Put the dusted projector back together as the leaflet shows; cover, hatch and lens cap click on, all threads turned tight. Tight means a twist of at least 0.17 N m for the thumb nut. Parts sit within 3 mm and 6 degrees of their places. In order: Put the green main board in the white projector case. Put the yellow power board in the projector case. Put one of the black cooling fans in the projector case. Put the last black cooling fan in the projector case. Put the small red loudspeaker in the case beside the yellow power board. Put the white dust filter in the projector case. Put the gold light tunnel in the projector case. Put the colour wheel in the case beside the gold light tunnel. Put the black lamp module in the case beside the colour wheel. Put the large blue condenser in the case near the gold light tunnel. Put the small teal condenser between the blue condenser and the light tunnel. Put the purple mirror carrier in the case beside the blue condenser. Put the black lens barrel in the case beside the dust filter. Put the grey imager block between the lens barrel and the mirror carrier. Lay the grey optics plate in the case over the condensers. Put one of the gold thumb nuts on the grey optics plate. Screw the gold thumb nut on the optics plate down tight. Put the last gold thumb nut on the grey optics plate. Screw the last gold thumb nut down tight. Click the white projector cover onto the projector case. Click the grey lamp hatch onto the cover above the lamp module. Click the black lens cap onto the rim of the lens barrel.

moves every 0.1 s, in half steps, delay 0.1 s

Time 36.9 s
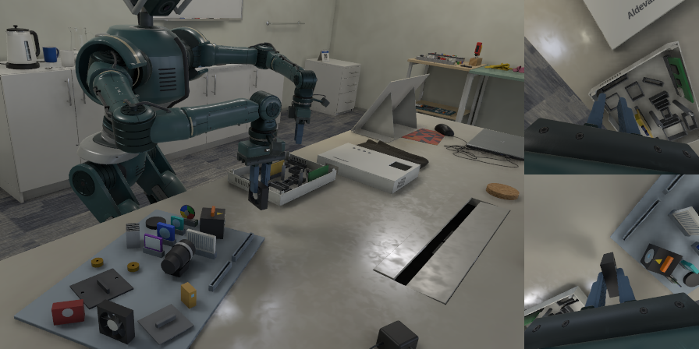C523 R508611493501600499418500443019e442563455 L541614602500600500505500400023e507552669

R502512623500488500500
R494508621501486498500
R487510622501486498500
R481510621502486501500
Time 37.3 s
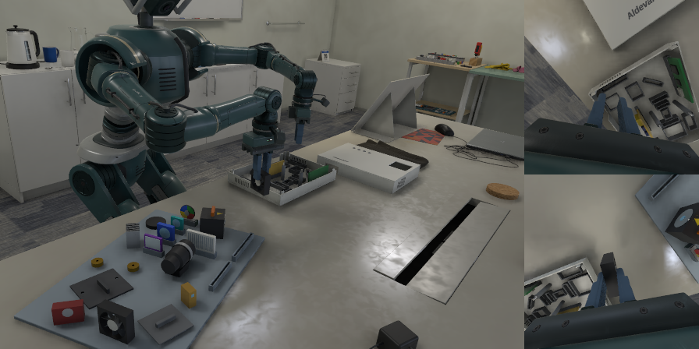C523 R509613519501600499424500435019e456566465 L541614602500600500505500400023e507552669

R472512621502486501500
R466510614502486501500
R466508597500488500500
R472506573500492500500
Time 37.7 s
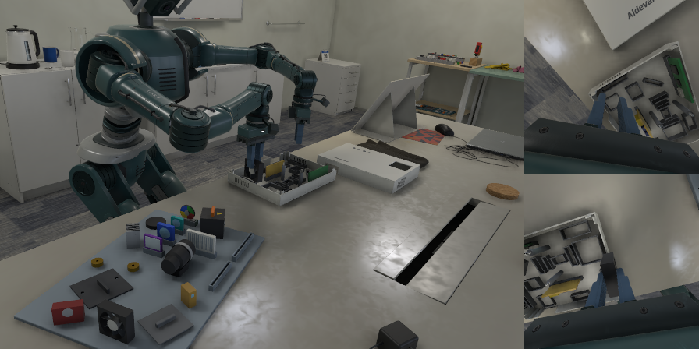C523 R503616544501600500431501428019e466569478 L541614602500600500505500400023e507552669

R484504543
R495502515502498501500
hold
hold
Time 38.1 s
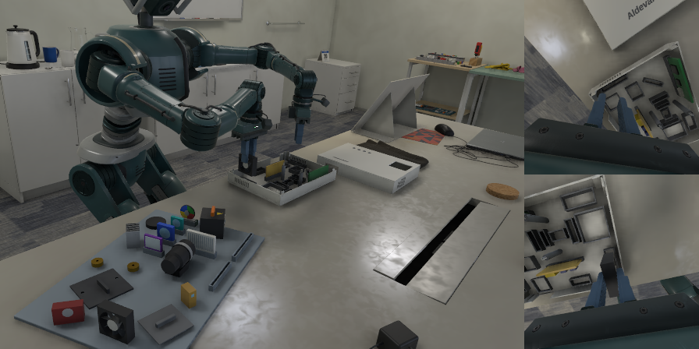C523 R499617554501600500434501425019e470571484 L541614602500600500505500400023e507552669

R500510500496500498500
R499522502495500497500
R499528502
R500524500
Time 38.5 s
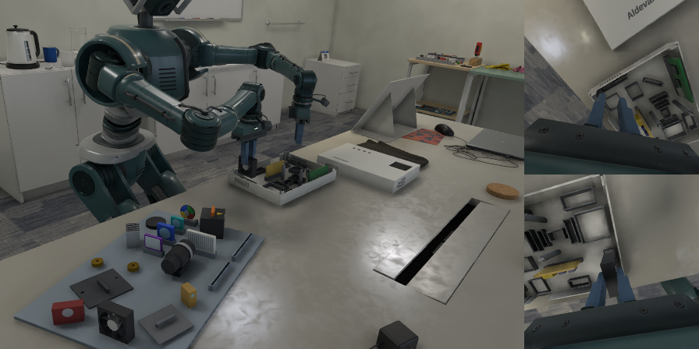C523 R499619554501600498434500425019e470572485 L541614602500600500505500400023e507552669

R498514499
R500504500
hold
hold
R500502500500502500500
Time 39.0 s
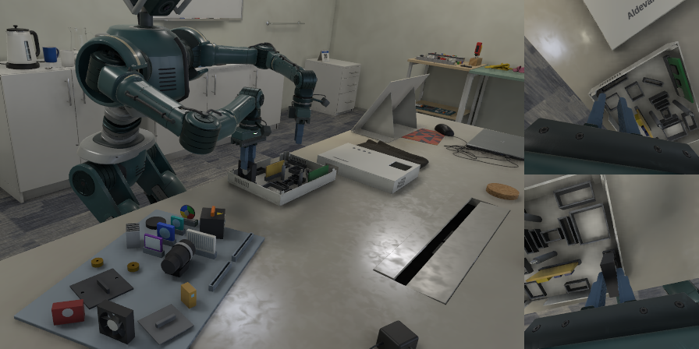C523 R499622554502600498434500425019e470573485 L541614602500600500505500400023e507552669

R500504500
R500506500
R500508500
R500510500
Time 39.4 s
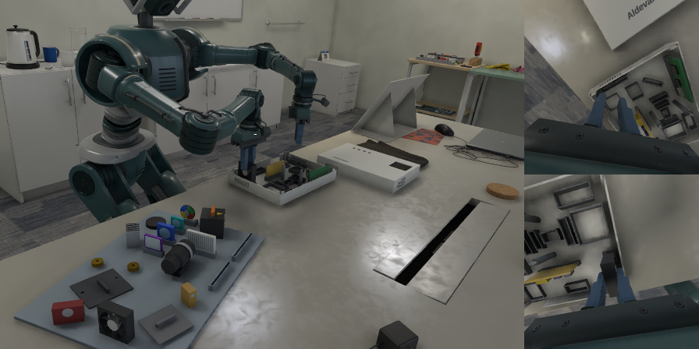C523 R499623554502600498433500426019e469573485 L541614602500600500505500400023e507552669

R500512500
R500512500
R500512500
R500512500
